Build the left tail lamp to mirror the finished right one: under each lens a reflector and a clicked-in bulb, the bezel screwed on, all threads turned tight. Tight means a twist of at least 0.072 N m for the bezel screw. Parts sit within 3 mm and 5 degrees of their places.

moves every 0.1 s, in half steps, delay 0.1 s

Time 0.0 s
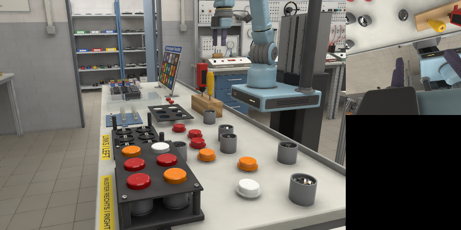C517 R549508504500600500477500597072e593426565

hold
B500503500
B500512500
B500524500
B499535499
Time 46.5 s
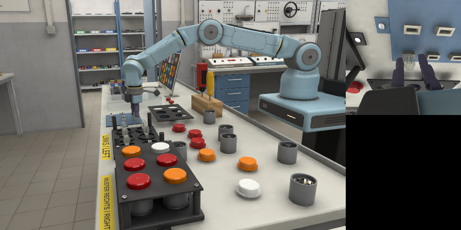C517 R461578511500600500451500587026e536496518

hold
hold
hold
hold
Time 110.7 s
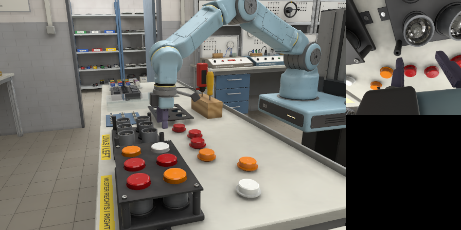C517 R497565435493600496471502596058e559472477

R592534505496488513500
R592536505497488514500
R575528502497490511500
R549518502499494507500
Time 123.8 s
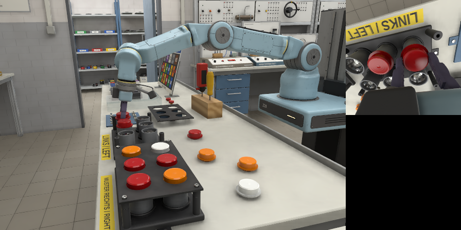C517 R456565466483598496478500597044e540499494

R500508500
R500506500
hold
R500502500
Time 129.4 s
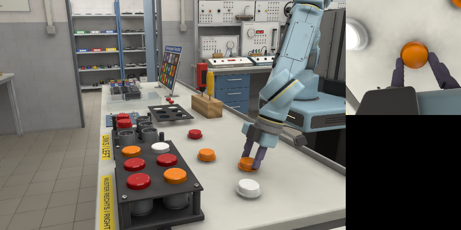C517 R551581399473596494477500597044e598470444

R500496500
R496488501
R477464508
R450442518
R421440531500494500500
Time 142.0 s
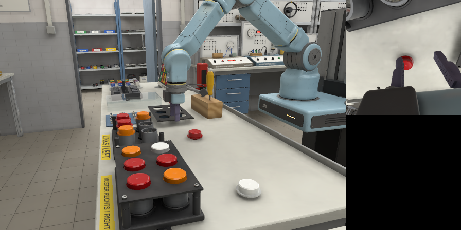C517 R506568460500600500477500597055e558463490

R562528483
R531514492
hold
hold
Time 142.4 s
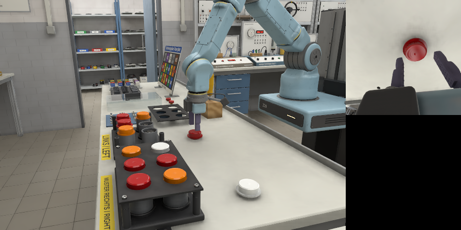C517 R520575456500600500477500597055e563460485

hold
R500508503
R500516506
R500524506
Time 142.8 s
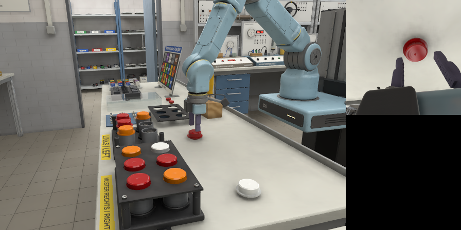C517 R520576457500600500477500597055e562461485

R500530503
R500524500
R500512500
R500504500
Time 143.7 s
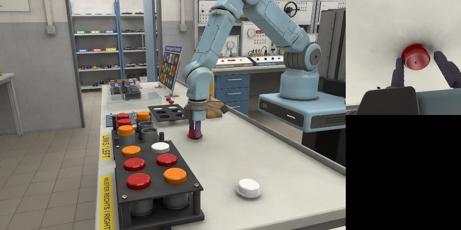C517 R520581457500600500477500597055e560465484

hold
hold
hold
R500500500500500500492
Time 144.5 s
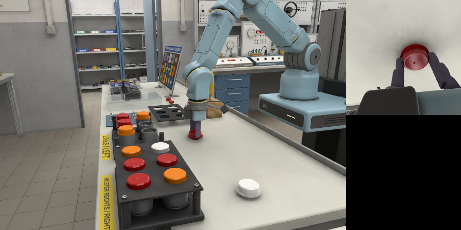C517 R520581457500600500477500597044e560464484

R486464500e503482520
R466442497e503478525
R436440495e494496520
R411450490e480520511
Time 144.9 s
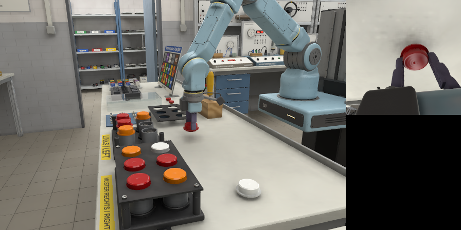C517 R515572457500600500477500597044e561461487

R395462488
R393466488
R400474490
R407480491
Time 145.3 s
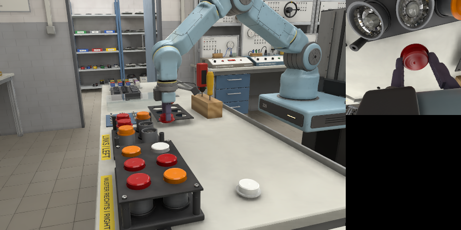C517 R493564454500600501477500597044e555469488

R425492493
R448506493
R472510494
hold
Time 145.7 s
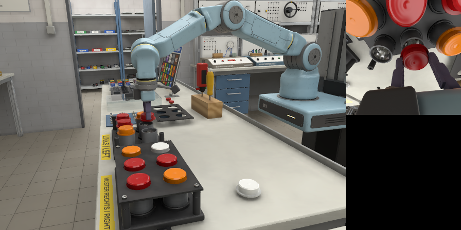C517 R479563453500600500477500597044e548483487

hold
hold
R500506500
R500512500
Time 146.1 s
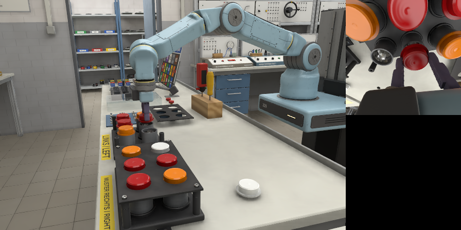C517 R478563453500600500477500597044e547486486

R500512500
R500508500
R500508500
R500510500
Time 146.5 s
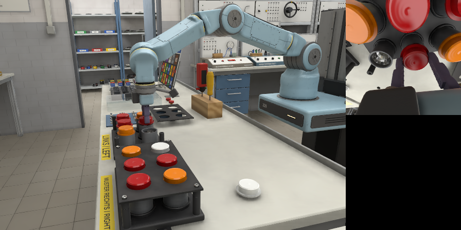C517 R478566453500600500477500597044e546487486

hold
R500502500
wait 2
R500502500500498500512
hold
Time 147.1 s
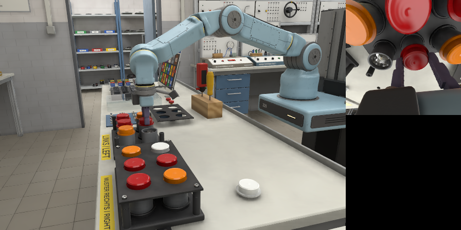C517 R478567453500600500477500597044e546487486

hold
hold
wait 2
R501498499
R500496497
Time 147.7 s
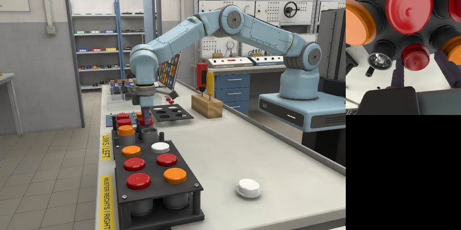C517 R478567453500600500476500597056e546487486

R500484497
R503472494
R516460479
R533458456
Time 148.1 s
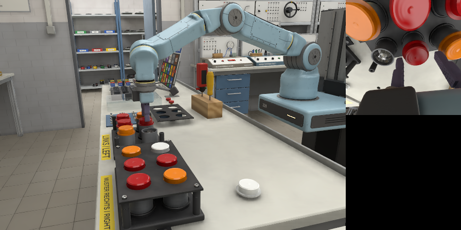C517 R479562451500600500476500597056e547486486

R554476430
R567496411500500503500
R574512401
R574516401499502501500
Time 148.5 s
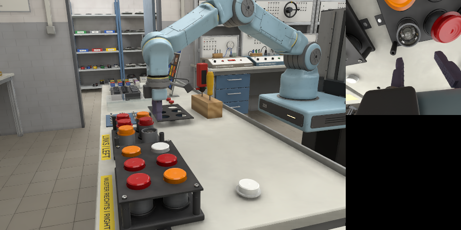C517 R493559433498600500476499597056e556478476

R573522403499502501500
R573524403499500504500
R574526401
R573524403
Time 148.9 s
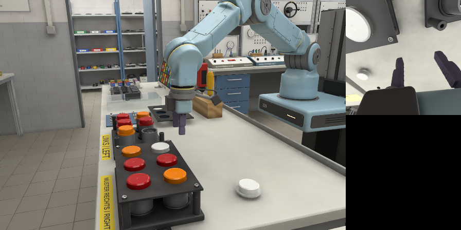C517 R507563414497600500477500597056e562479466

R570524403499500501500
R573524403499500504500
R574524401
R573522403
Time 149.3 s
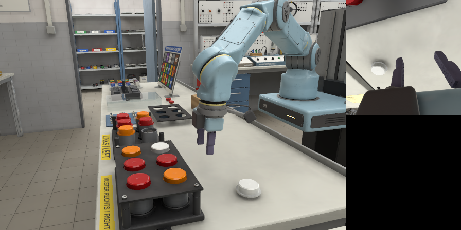C517 R523569393495600499477500597056e571484453

R573524403499500501500
R570524408497498503500
R557518427
R538512451499500501500
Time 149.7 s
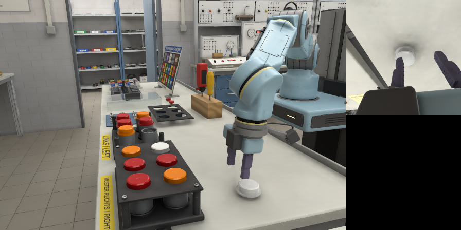C517 R538574373494600498476500597056e581496441

R517506475
hold
R499500499500500500500
hold
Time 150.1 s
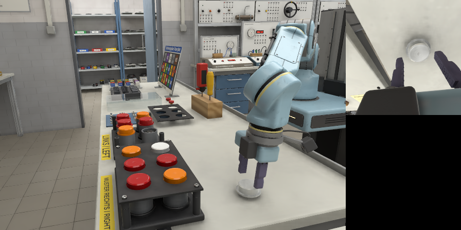C517 R542575369493600498477500597056e584502437

hold
R500506508
R500514514
R500522511
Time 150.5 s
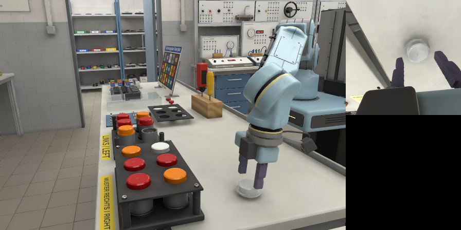C517 R542576369493600498477500597056e584502438

R499526504
R500522500
R500512500
hold
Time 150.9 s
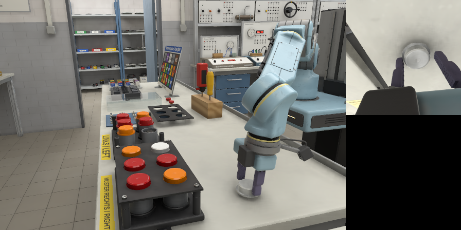C517 R542580370493600498477500597056e584502438

R500502500
hold
hold
R501500501500500500482
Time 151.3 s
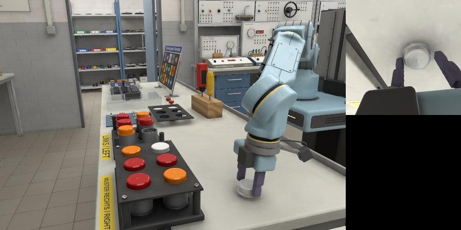C517 R542581370493600498477500597056e584503438

R500500503
hold
hold
hold
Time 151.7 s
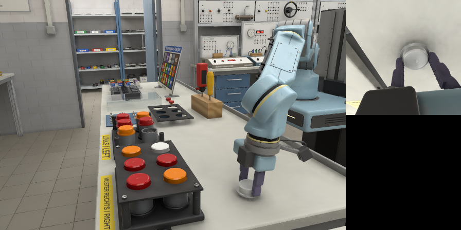C517 R542581371493600498477500597044e584502438

R500500500500500500492
hold
hold
R500496500
R499486501
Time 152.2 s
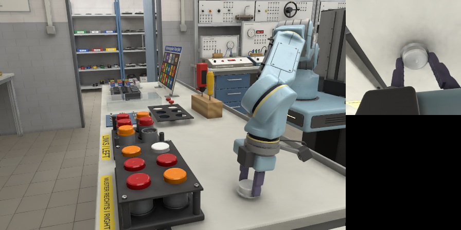C517 R542581371493600498477500597044e584502438

R493454507
R480424520
R459416546
R436428569
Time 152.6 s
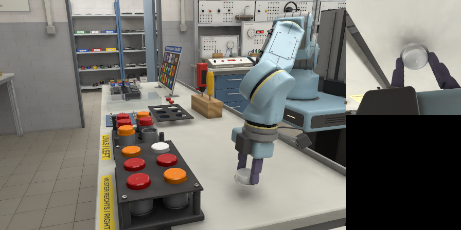C517 R540572373493600498477500597044e583495440

R422450586
R415468593
R413482594
R413488594
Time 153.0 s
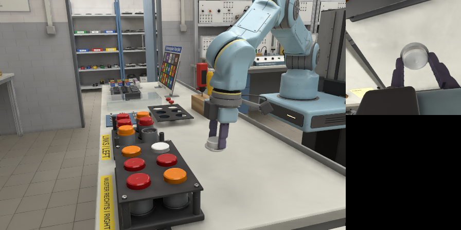C517 R524560390493600498477500597044e575482451

R413490597
R413488597
R413490594
R412492596
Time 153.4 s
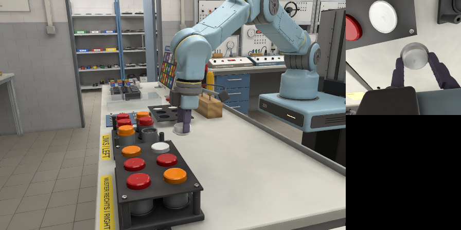C517 R505557410493600498476501597044e565479463

R413504594
R419516589
R442530563
R467538538
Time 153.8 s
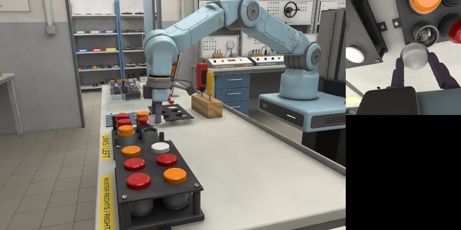C517 R486558430493600498476501597044e555483474

R489526514
R497508503
hold
R500500500
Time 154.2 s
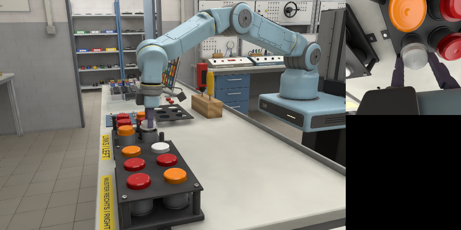C517 R482563435493600498477501597044e551486476

R500502500
R500506500
R501510499
R501512499
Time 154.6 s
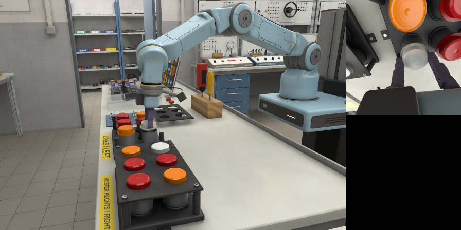C517 R482564435493600498477500597044e551487476

R501510501
R501510501
R500510500
hold
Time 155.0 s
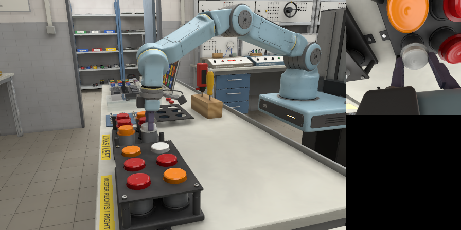C517 R482566435493600498477500597044e551488476

hold
R500504500501500499512
hold
R500504500500500500500
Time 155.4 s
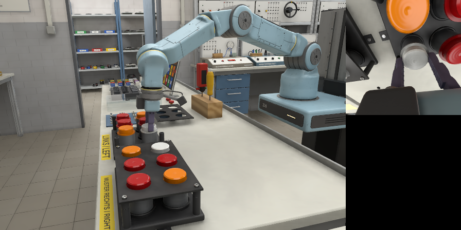C517 R482567435494600499477500597047e551489476

hold
hold
hold
R500498497
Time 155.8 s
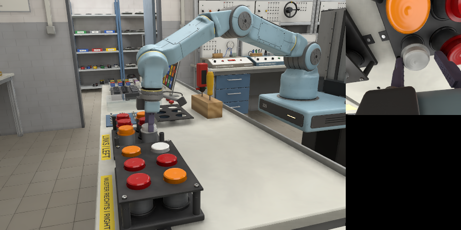C517 R482567435493600498477500597056e551488476

R501496496
hold
hold
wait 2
R500490500e496492507
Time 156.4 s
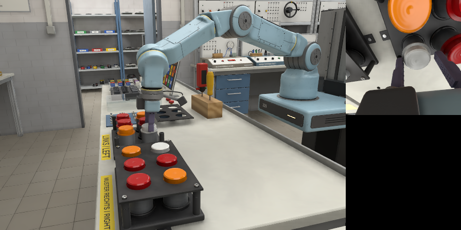C517 R482566435493600499477500597056e551488476

R500474500e496474507
R499458501e499460501
R500450500e500454500
R500450500e501454501
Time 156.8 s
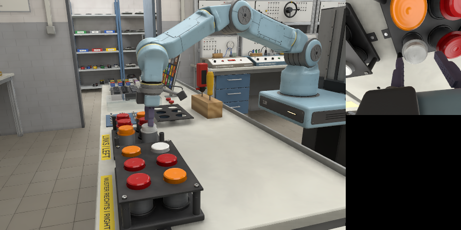C517 R482561435493600498477500597056e551483476

R500454500e500456500
R500466500e499462499
R500484500e500476497
Re497494500
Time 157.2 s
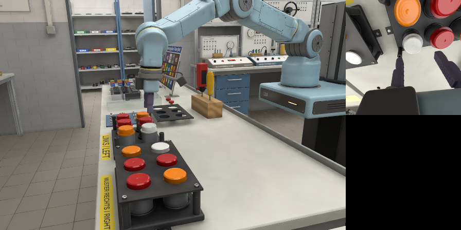C517 R482551435493600498477500597056e551474476

R500502500
hold
hold
R506506531500486500500
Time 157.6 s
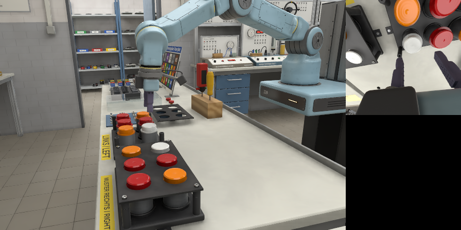C517 R482551435493600499477500597056e551473476

R512514569501468499500
R518520603503454497500
R521524615504446499500
R522526622504442499500
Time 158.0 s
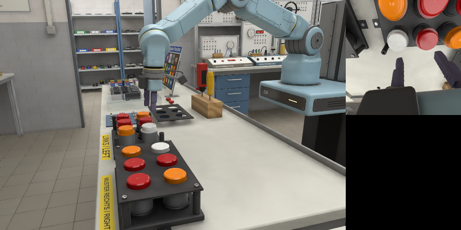C517 R485554451495600498452499588056e549463490

R522524625504442499500
R523526623503442497500
R525526625504440496500
R523526623503442497500
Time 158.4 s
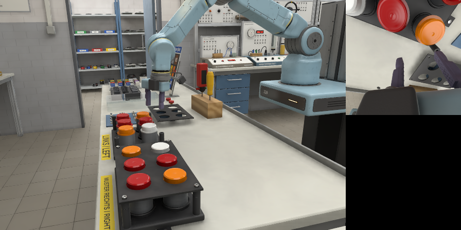C517 R489559474496600499422498563056e547457505

R522526622503442497500
R523526623503442497500
R523526623503442497500
R523526623500442497500
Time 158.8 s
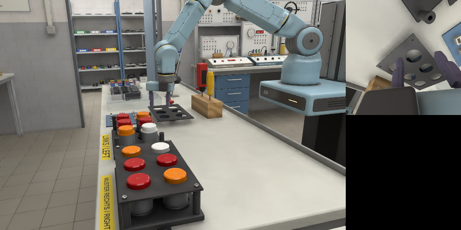C517 R495566504498600500402498518056e546455530

R522526619500444497500
R518520595500456497500
R512514567501468499500
R508508534501482499500
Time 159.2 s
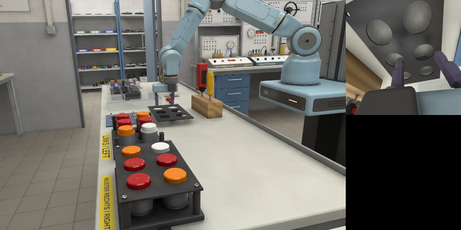C517 R498570527500600499402500481056e548457546

R503502511
R500500500
hold
R500504500500502500483
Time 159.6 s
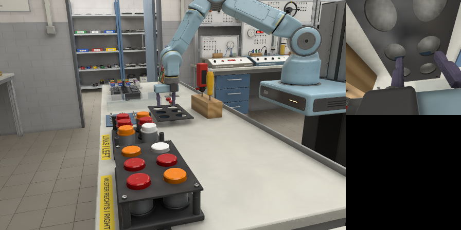C517 R499571529500600500403500476056e548458548

R497520497
R496538496
R497540494
R500532497
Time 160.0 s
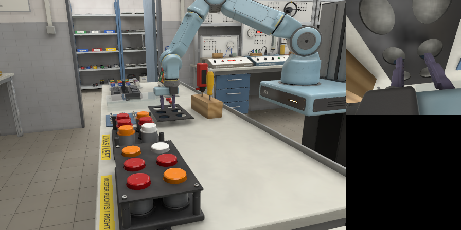C517 R499575529500600500403500477039e546461547

R500516500
hold
hold
hold
R500500500499500501480
